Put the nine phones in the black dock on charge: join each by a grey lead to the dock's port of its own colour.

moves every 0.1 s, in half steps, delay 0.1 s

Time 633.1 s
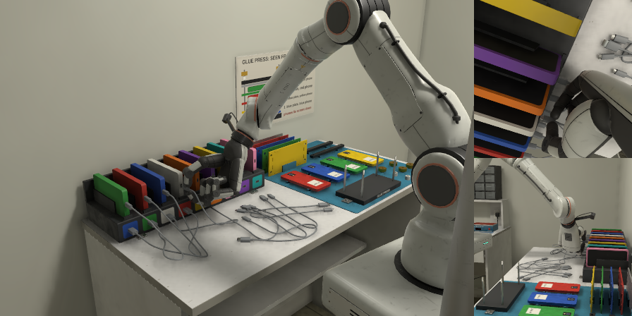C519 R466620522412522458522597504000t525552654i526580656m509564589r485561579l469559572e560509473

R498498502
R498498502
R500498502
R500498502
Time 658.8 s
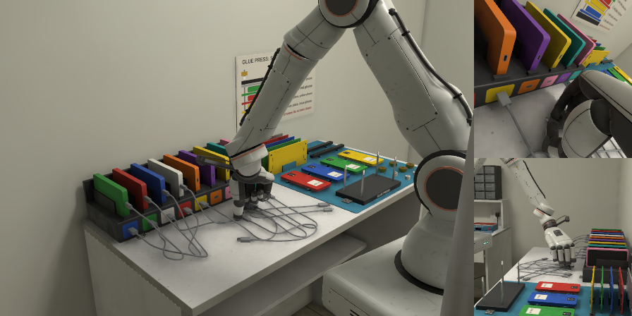C519 R502643534490599509523493597000t524552654i526582657m509562605r486557594l469556584e554500454

R502502502t501504498i501494498m500499495r500500496l501501496
R502502500r500500496
Rm500500495r500500496l501501496
Rm500500495r500500496l501501497
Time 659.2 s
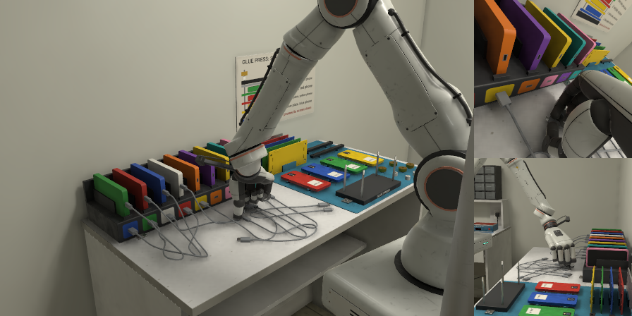C519 R503643534490599509524493597000t524552653i526580656m509561601r486557590l470557581e553500454

Rm500500496r500500496l500501497
Rt501508497i501493497m500500496r499501496l500501497
R502498500t502517492i503485491m500501497l500501497
R502496500t504526486i505476485m500501497r500501497
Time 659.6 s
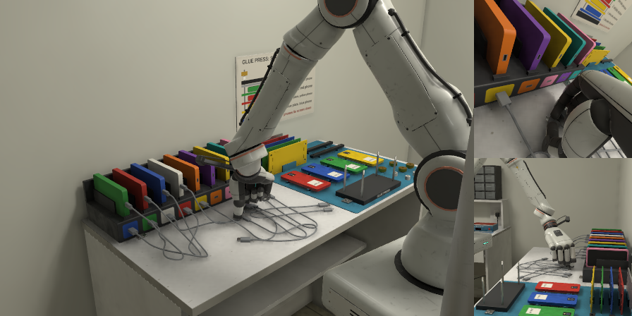C519 R502643534490599509524493597000t524552653i526580656m509561595r486558585l470558577e553500454

R502490500t504527485i505475484m500501497r500501497l500500498
R502484498500498500500t504524487i505478487m500501496r500501497l500501497
R499480492496490500500t503519490i503482490m500501496r500501496
R495478486494480500500t503515492i503485492m500501496l500501497
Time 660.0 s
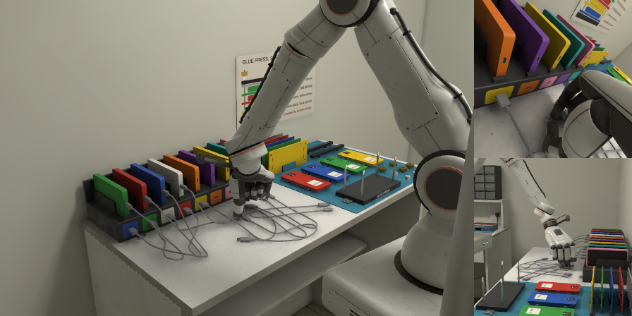C519 R502642534490599509523493597000t524553654i526580656m509563591r486559581l469559573e554499453

R492476479492472497500t503514493i502487493m500502498r499502498
R490476471490468497500t502512494i500488493m500501499
R489478465490468499500t503513493i502486492m500500501r499502500l500500501
R489480461492468499500
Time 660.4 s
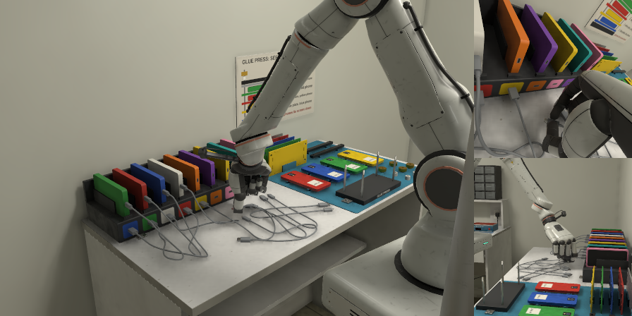C519 R500637529491600502504499600000t524553654i526580657m509565587r486560578l469560571e560495450

R487484457492466499500i502487493
R488488455492466501500t502515492i502485491
R488490453492466503500t503518490i503483489
R490494451494466504500t503521488i504480487
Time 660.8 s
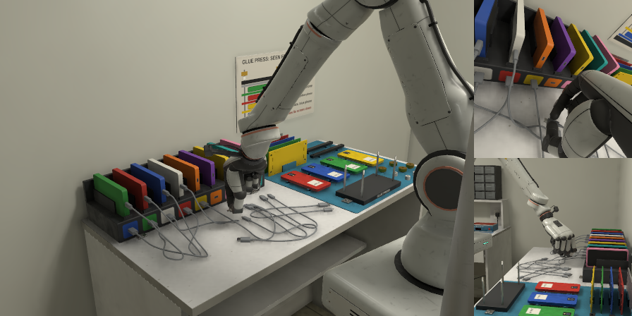C519 R497634519492600495479504598000t525553654i526580657m509564588r485561579l468560572e565492446

R494494449496466504500t503523487i500478485m500500501
R500492450496466506500t505525485i499476483
R508480452497466508500t507526484i504474481
R512472455499468508500
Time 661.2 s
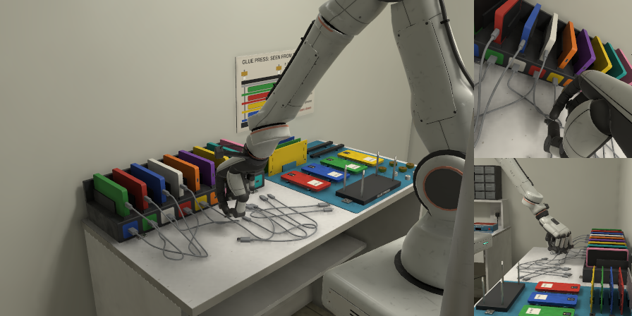C519 R496632509493599490455506589000t522554654i527580657m509564589r485561579l468560572e569489442

R502476456501470508500t509527484i506474482
R489484457504472506500
R488500451502472506500
R495516443500470504500
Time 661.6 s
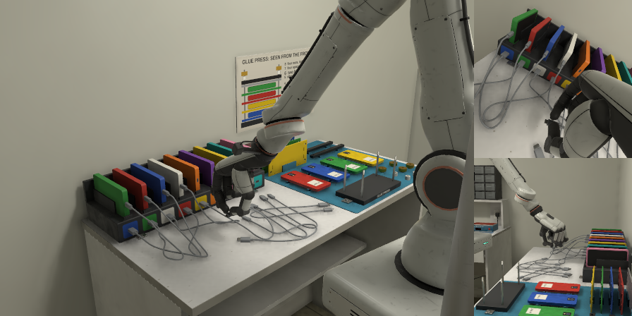C519 R495627499491599490435502576000t521553655i526580657m509564589r485561579l468560572e576486437

R500530446500468502500
R498536454500470500500
R493534463502470502500
R486526471504468506500t510528482
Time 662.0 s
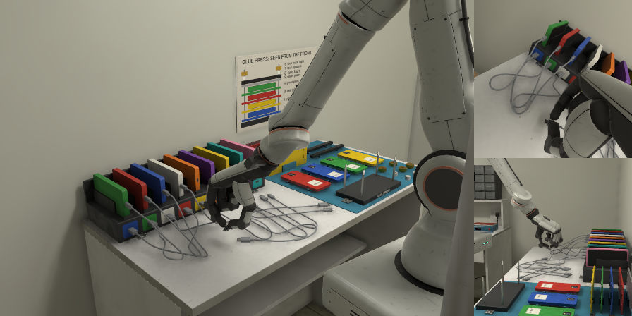C519 R494632488492599489420500560000t521553655i526580657m509564589r485561579l468560572e575487437

R485524483505472506500
R487528493504478506500
R494526502502486504500
R503522510
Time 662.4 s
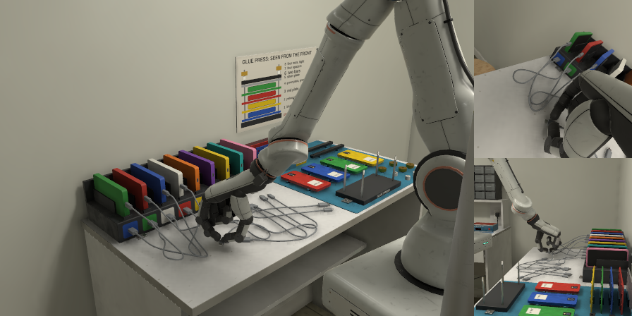C519 R490638484491599491409495542000t521553655i526580657m509564589r485561579l468560572e569489443

R509516513
R509512513i506475483
R505506508t509524485i505479486m500500499l501500500
R504506504t507520489i504482489m500501498r500501499l501500499
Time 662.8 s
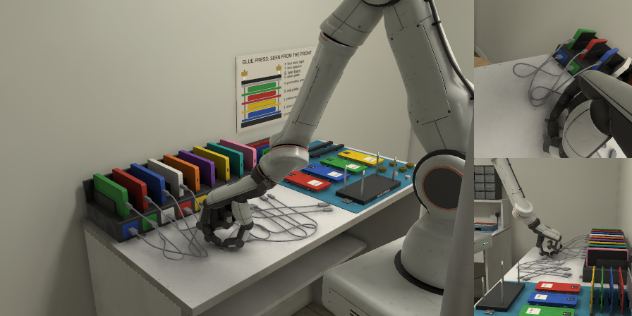C519 R491642487490599491408494540000t523553655i526580657m509564589r485561579l468560572e567491447

Rt506521489i504481488m500500499l501500500
Rt505523487i505479486
R502498500t505527485i506476484r500500501
Rm500500501
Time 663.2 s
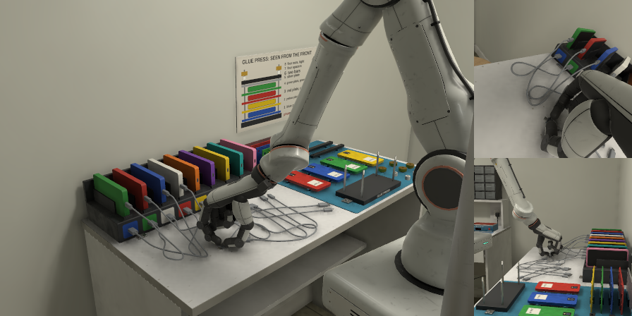C519 R491642487490599491408494540000t526553654i526580657m509564588r486562578l468560571e567492448

Rl501499501
hold
hold
Rt502514493i503487493
Rt500500499i500499500l500501500
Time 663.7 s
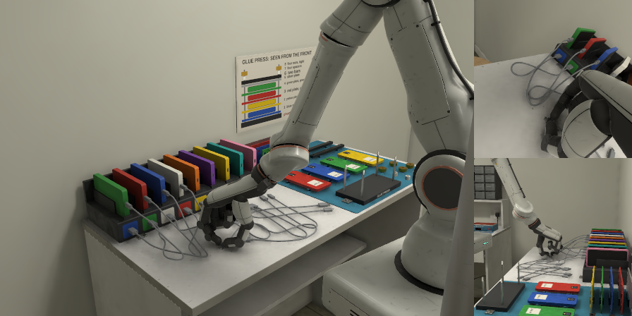C519 R491642487490599491408494540000t526553655i526580657m509564589r486562580l469559572e567492447

Rt500499500i500501500
Rt500498500i499502500
Rt500497500i499503500
Rt500496500i499503500
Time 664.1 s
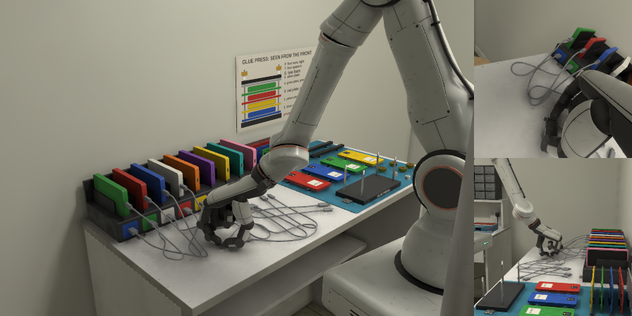C519 R491642487490599491408495540000t526552655i526581657m509564589r486562579l468560572e567492448

Rt499492500i499508499m500498507r500500504l501497503
Rt498487501i498513499m500499508r500497508l502495505
Rt498485502i498515500m500500508r500495507l501498505
Ri499510500m500500508r500497507l501498505
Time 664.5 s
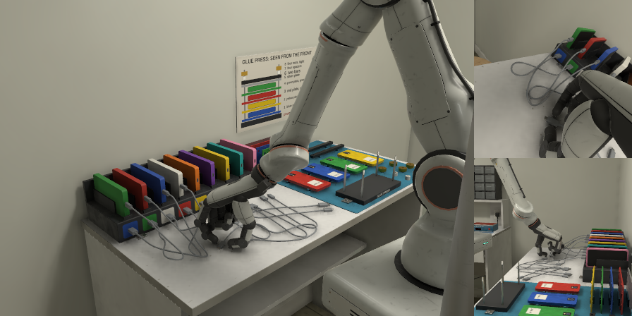C519 R491642487490599491408494540016t525540655i524593656m509563596r486559585l469556576e567492448

Rt499495500m499499507r500501505l501499507
Rt500499498m499499506r500501505
Rt500500498r500500503
Rl500500502
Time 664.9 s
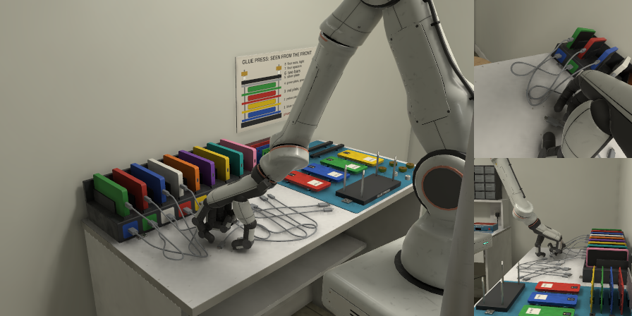C519 R491642487490599491408494540027t524533655i524600656m508562604r486558592l470555583e567492448

R502500498r500499501
R502502498
hold
R502496498
R502486500
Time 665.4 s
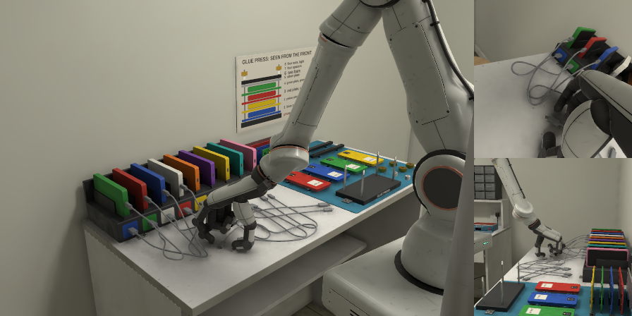C519 R491642487490599491408495540027t524533654i524600656m508562605r486557594l470555585e566492448

R502474500
R502464498
R504454496502498500500
R509448491
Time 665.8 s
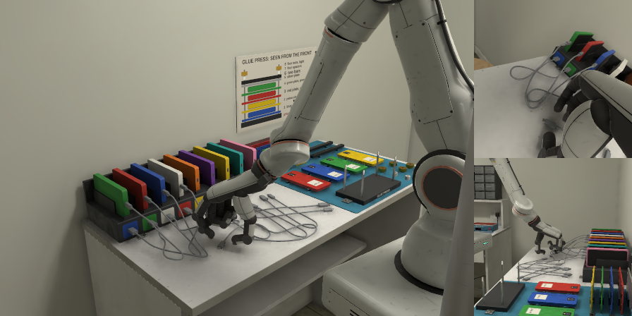C519 R491637487490599491408494540027t524533654i524600656m508562605r486557594l470555585e570490444

R515444483498500500500
R522440478496502500500
R526436474
R524442474
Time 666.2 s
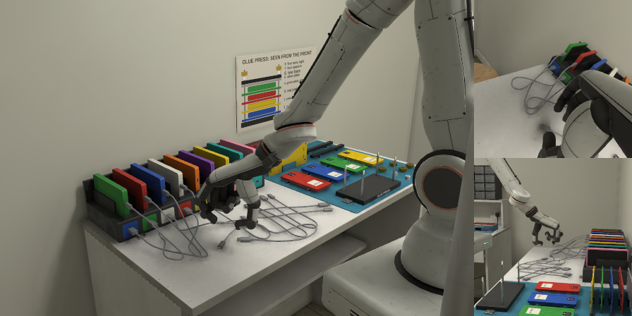C519 R494625484490599491408494540027t524533654i524600656m508562605r486557594l470555585e579485434

R518456481
R511474489
R504490496
hold
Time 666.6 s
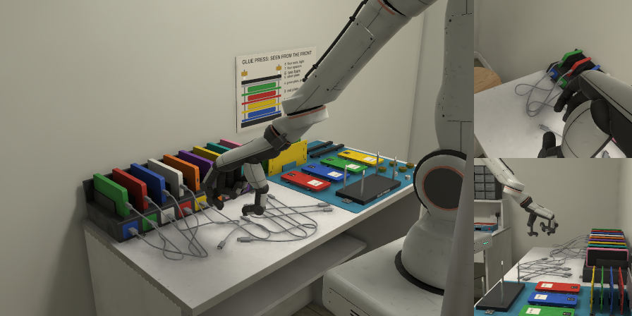C519 R498615480490599491409494540027t524533654i524600656m508562605r486557594l470555585e589483424

R500500500500500500500
hold
hold
B498496500
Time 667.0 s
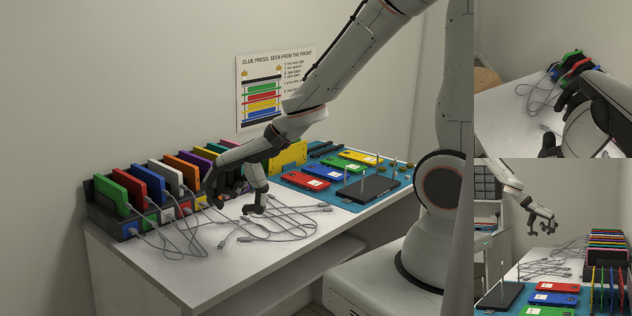C519 R498615480490599491408494540027t524533654i524600656m508562605r486557594l470555585e589483424

B493485500
B487472500
B483464499
B484465499
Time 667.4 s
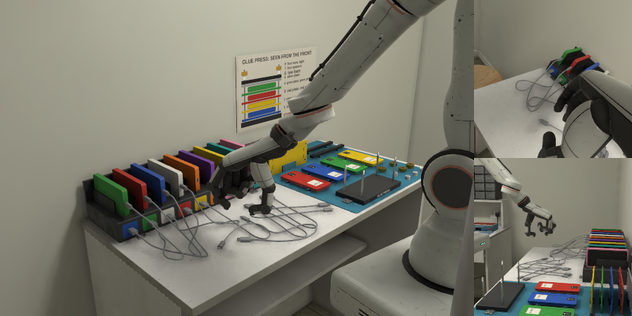C519 R504616481490599491408495540027t524533654i524600656m508562605r486557594l470555585e596483425

B489476500
hold
hold
hold
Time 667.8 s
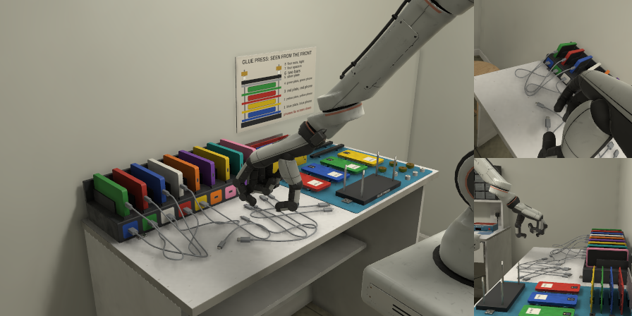C519 R517615483489599491409494540027t524533654i524600656m508562605r486557594l470555585e608483427

hold
hold
hold
hold
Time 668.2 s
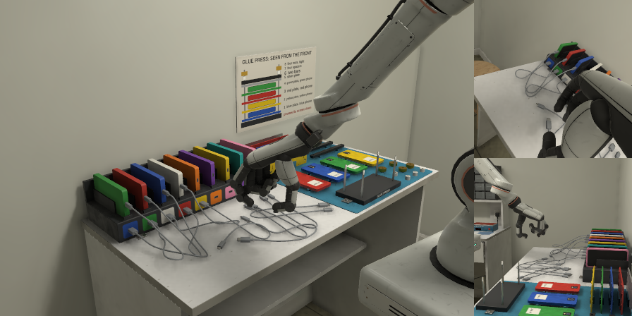C519 R515615482490599491408494540027t524533654i524600656m508562605r486557594l470555585e607483427

R500498504498508500500t500506500i500495500
R497498510496518500500t500507500
R497500516496526500500i500495500
R497504516496530500500i500496500
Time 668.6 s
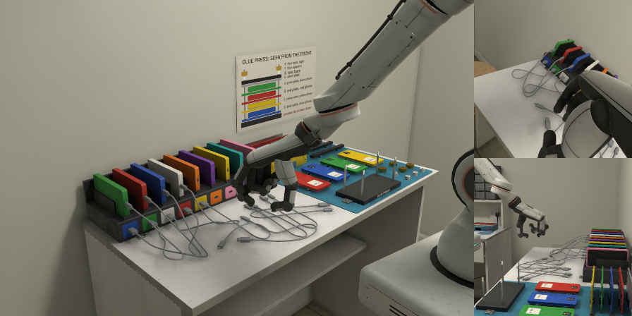C519 R515615483489599490411495546021t524538654i524596657m508562605r486557594l470555585e607483427

R497508516496534500500
R497512516496536500500t500498500i500498499
R499516514496536498500t501505498i502492497m500500498r500500497l501501497
R501518512496534498500t500499500i500499500m500500501r499500500l500501500
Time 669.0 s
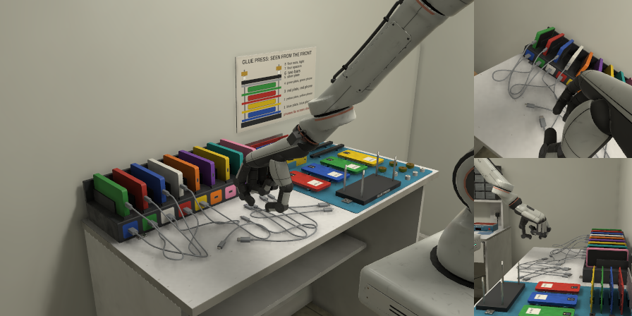C519 R514617487487599489425498566017t524540654i524594657m508562605r486557594l470555585e605483427

R501520512498534498500t501504499i501495499m500500499r500500499l500501499
R499520512498536498500t500499501i499503501m500500502r500500502l500500502
R499522510500536498500
R499524510500534496500
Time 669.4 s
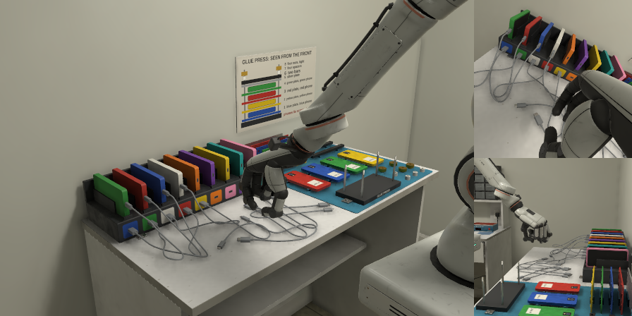C519 R513622490486598489445501584012t524542654i525590656m508562604r486557593l469556584e601484430

R499524510500534496500
R499526508500534498500
R500524506502534498500
R500522506502534498500
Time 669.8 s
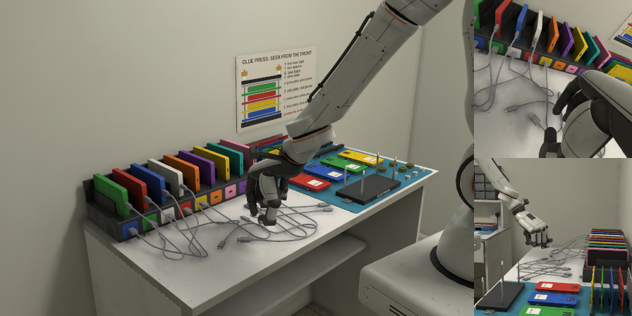C519 R513628492485599493470502595015t524541654i524592656m509562606r486557594l470556585e594485433

R500520504502534500500
R500520504500534500500
R502518502500530500500
R502516500500522500500
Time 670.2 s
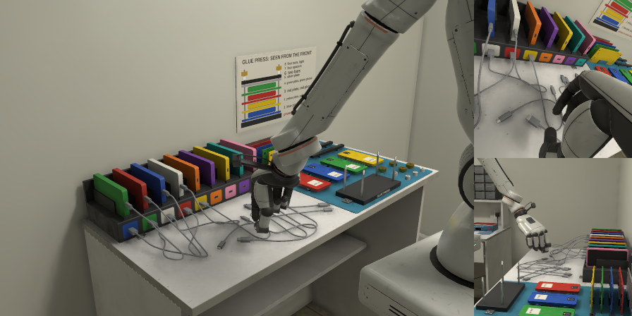C519 R512632493484599497495502600015t524541654i524592656m509562606r486557594l470556585e586487435

hold
R502502500500502498500
R502498500
R502498500500500500500
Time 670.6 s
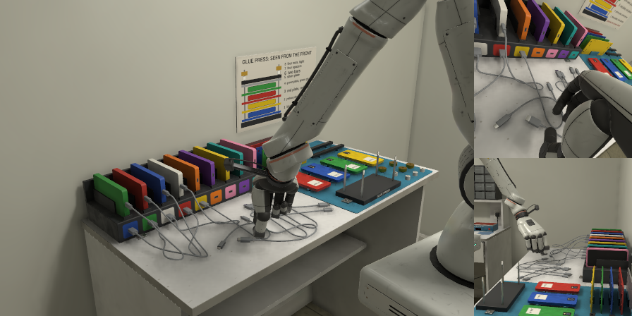C519 R513635493484599499505502600015t524541654i524592656m509562606r486557594l470556585e582489435

R498500500
R476516500
R458530503500498502500
R468534501
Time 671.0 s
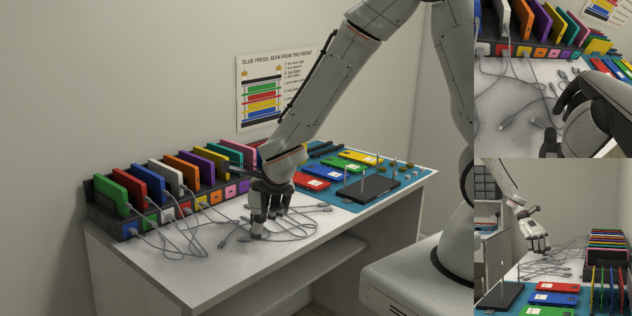C519 R509637493484599499505502600015t524541654i524592656m509562606r486557594l470556585e580490436

R490526499
R500516500
R502512500
R504508500
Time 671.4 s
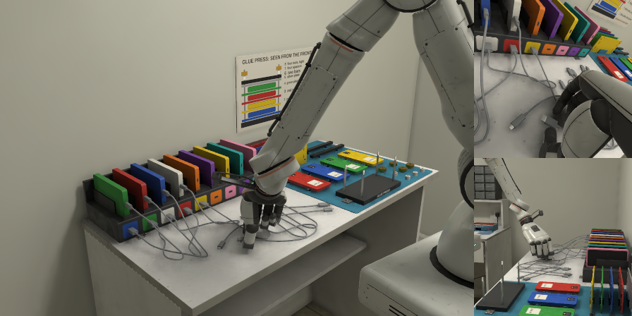C519 R506643494484599499505502600015t524541654i524592656m509562606r486557594l470556585e573493439

R504508500
hold
hold
Rt500504501i500499501
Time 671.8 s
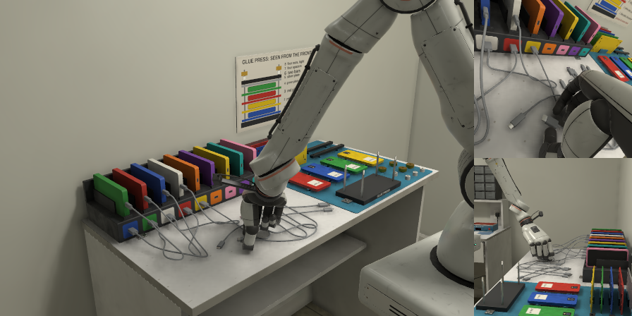C519 R506643494483599499505502600015t524541654i525592656m509562606r486557594l470556585e572494439

R504504498500500498500t500506501i500496501
R504506496
Ri500496500
R506506498i500496500
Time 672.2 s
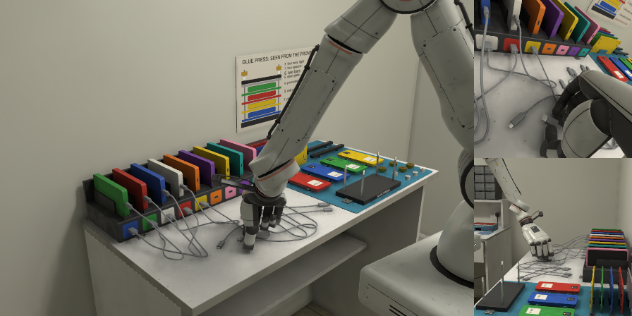C519 R506643494484599500505501600008t524546654i525589656m509561605r486557594l470556585e571494439

Rt500501500
Rt500501501i501496501
Rt500502501i501496501
Rt499503501i500496501
R504504498i500496500
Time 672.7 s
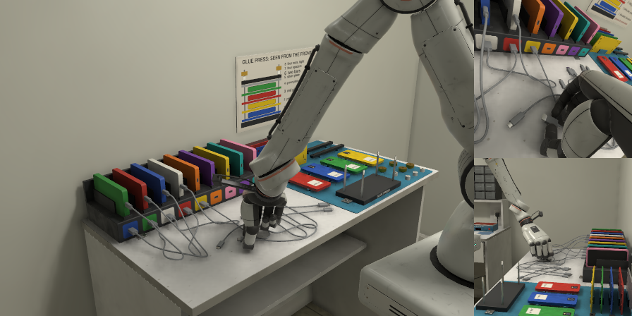C519 R506643494484599500505501600004t525548654i526585656m509561605r486557594l470556585e572494439

Rt500499500i499500500
Rt500501499i500497499m500500499r500500499l501500499
Rt501504498i501495498m500500496r500500496l501500496
Rt500505498i501494498m500500495
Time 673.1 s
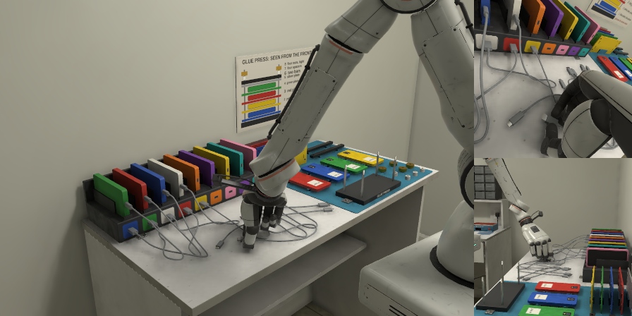C519 R506643494484599499505501600002t525549654i525584656m509561605r486557594l470556585e572494439

Rm500500495r500500496l501501496
Rm500500495r500500496l501501496
Rt501506498i501494498m500500496r500500496
R504496498t501507497i501493497m500500496r500501496l500501497
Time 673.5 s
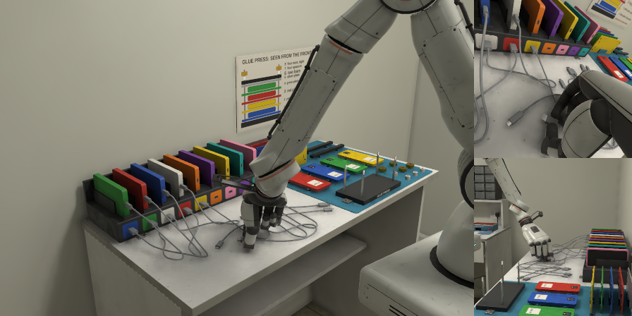C519 R506643494484599499505501600001t525550654i526582656m509562599r486557588l470557580e572494439

R504488500m500500496r500501496l500501497
R502476504500510500500i501493497m500500496r500501496l500501497
R501466510500520500500t500505498i501495498m500500496r500501496l500501497
R500464520500528500500t500504499i501496499m500501497l500501497
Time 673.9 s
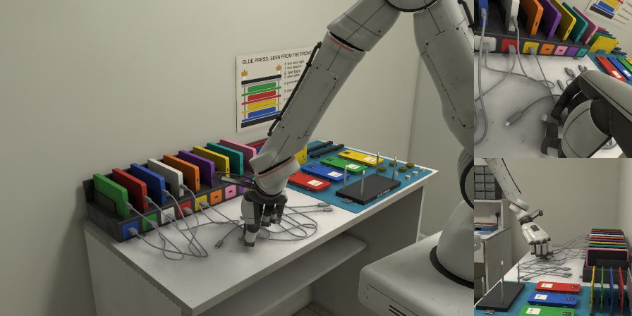C519 R506641494484599500508501600001t525550654i526582656m509562593r486558583l470558575e573493438

R501466532500532500500t501505499i501495498m500502497r499502498
R502472544498534498500t501506498i501494497r499502498l500501499
R502480552498534498500t501507497i501493497
R501488558500534500500t501508497r500502499
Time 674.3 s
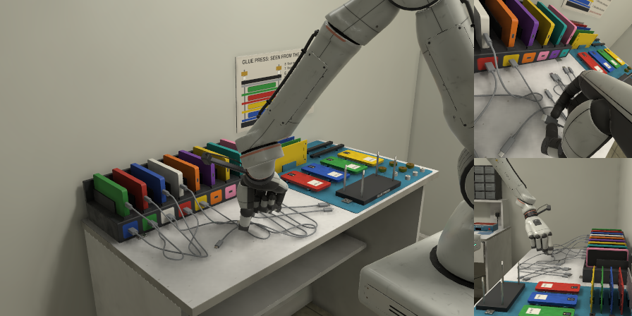C519 R506634501485599503530502595002t525550654i526582656m509563589r486560580l469559573e573493439

R501494562500534500500
R499500560500534500500i502492496
R499504558500536500500
R498508550500534500500
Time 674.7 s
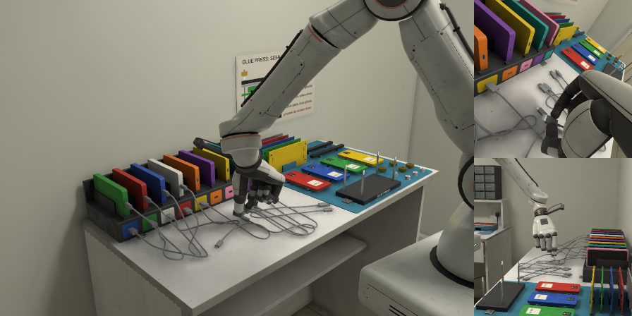C519 R506633514486599506554503584001t525550654i526582657m509564589r486561580l469560572e568498445

R497512542500532500500
R496514528500528500500
R497510514500522500500
R500504506
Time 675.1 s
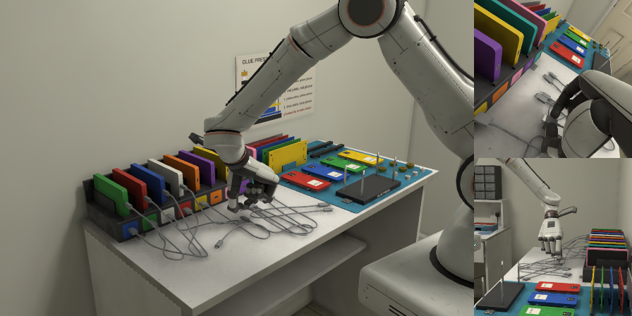C519 R505635523488599508573504569001t525550654i527582657m509564589r486561580l469560572e561505452

hold
Rt500507497i500493497
Rt501504498i500495498
R500498502
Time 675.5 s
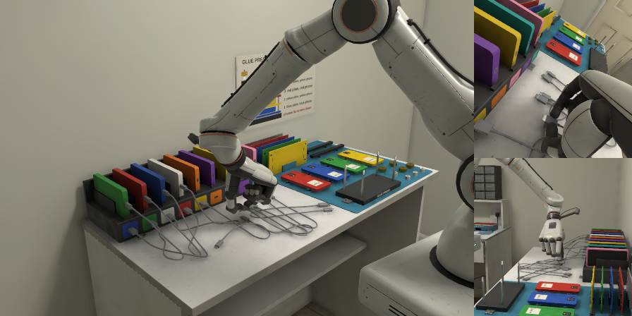C519 R505636524488599509576503565001t525550654i526582657m509564589r486561580l469560572e559506453

R487498513t501505498
R474498528500502500500
R467500537
R463502541500502502500i501494497
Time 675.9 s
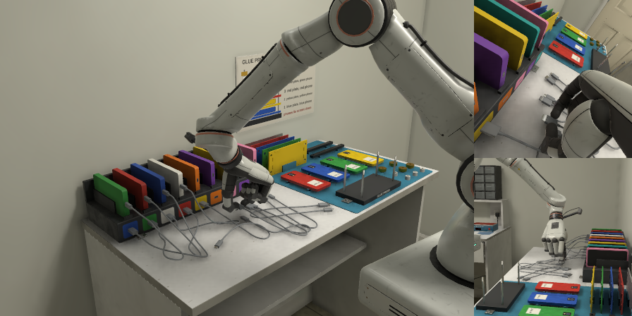C519 R502636527488599509576503565002t525550654i526582657m509564589r486561580l469560572e557509454

R467502537502502502500t501507497i501493497
R473502532502502502500t501509496i501492496
R482500523t501510496i502491495
R491500513t501511496i502490495
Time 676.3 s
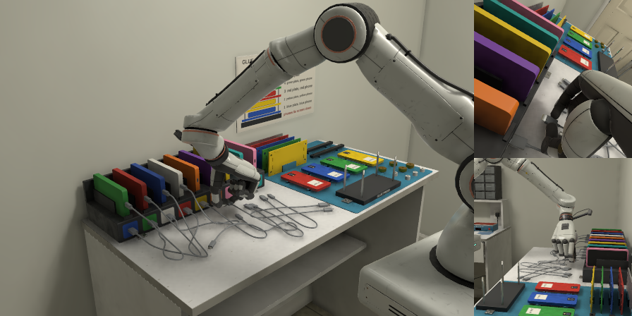C519 R494637535488599509577503564001t525550654i526582657m509564589r486561580l469560572e552516459

R496498506t501509496i502491495
Rt501506497i501494497
Rt501505498
Rt500505498
